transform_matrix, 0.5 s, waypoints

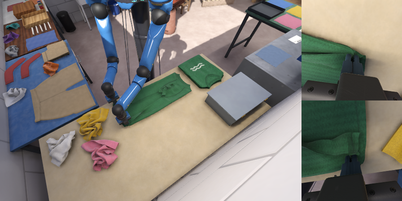R 494 -60 817, 0 0 -100, 77 -64 0, 3. L 631 102 819, -4 3 -100, 77 -64 -5, 5. Base. Camera 936 454 1792, -48 -21 -85, -31 95 -6
right matrix: 0.638 0.770 0.002 0.494 0.770 -0.638 0.001 -0.060 0.002 0.001 -1.000 0.817; gripper: 0.003
left matrix: 0.639 0.768 -0.037 0.631 0.769 -0.639 0.028 0.102 -0.002 -0.046 -0.999 0.819; gripper: 0.005
base: 0.000 0.000 0.000

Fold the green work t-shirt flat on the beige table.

right matrix: 0.638 0.770 -0.003 0.494 0.770 -0.638 0.000 -0.060 -0.002 -0.002 -1.000 0.814; gripper: 0.005
left matrix: 0.639 0.768 -0.038 0.635 0.769 -0.639 0.029 0.099 -0.002 -0.048 -0.999 0.816; gripper: 0.034
